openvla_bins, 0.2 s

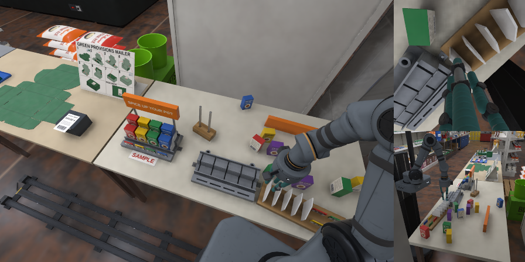R 308 214 715, 0 59 81, 89 37 -27, 28. Base. Camera 817, 0 -59 -81

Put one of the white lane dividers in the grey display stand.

131 137 137 128 129 129 56 128 128 128
